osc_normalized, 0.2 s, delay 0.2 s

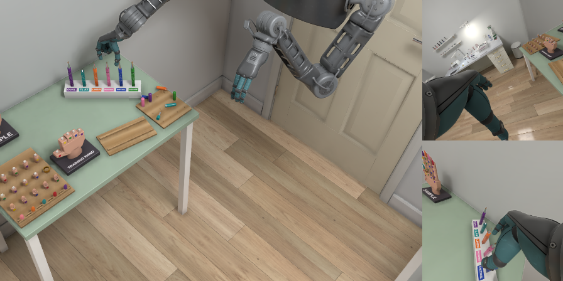R 458 -580 959, 20 8 -98, 3 -100 -7, 40, tips 15 9 124, 15 83 125, 6 44 74, -10 40 66. L 459 -3 1138, 0 0 -100, -100 0 0, 96, tips 15 12 123, 21 -106 124, 4 -106 125, -13 -107 122. Base. Camera 1612 474 2301, -58 -29 -76, -52 85 7

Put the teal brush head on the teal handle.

[-0.046, 0.258, -0.049, 0.001, -0.199, 0.081, 0.65, 0.000, 0.030, 0.000, 0.000, -0.018, 0.000, 0.000, 0.000, 0.000, 0.000, 0.000, 0.000, 0.000, 0.000, 0.000, 0.000, 0.000, 0.000, -1.00, 0.000, 0.000, 0.000, 0.000, 0.000, 0.000, 0.000, 0.000, 0.000, 0.000, 0.000, 0.000, 0.000, 0.000, 0.000]
